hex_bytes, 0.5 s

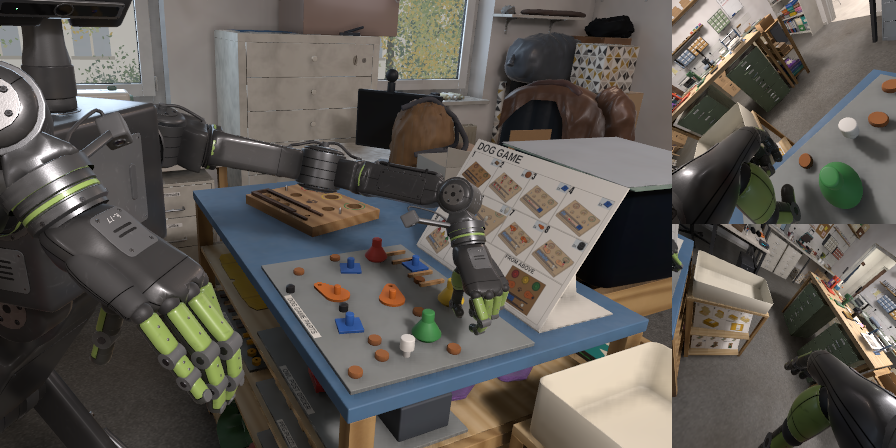R -130 269 364, 0 100 0, 97 0 -25, 96, tips 15 -12 123, 21 106 124, 4 106 125, -13 107 122, -28 104 102. L 240 482 785, -1 100 0, -27 0 96, 19, tips 17 -23 106, 17 -71 107, 6 -43 75, -10 -40 66, -22 -39 59. Base. Camera 526, 1 36 93, 100 -4 0

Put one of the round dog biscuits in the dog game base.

7FC8018018008008000008008008008008008008008008008008008008008008009047708258047ECC14CC7800800800800800800800800800800800800800800800800800800
